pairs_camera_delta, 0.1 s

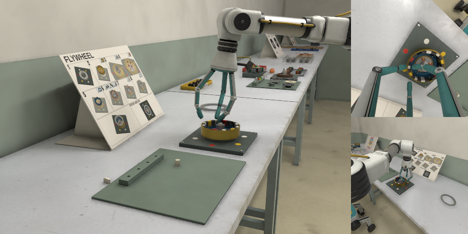R 127 -2 1134, -13 96 24, -33 18 -93, 39, tips 0 -16 200, 13 8 200, -40 24 199. Base. Camera 356, 0 -96 -26

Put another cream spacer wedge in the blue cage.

position x=+1 y=-7 z=-1 grip=+1 thumb thumb_x=+0 thumb_y=+0 thumb_z=+0 index index_x=+0 index_y=-1 index_z=+0 middle middle_x=+0 middle_y=+0 middle_z=+0 | base forward=+0 left=+0 turn_left=+0.0
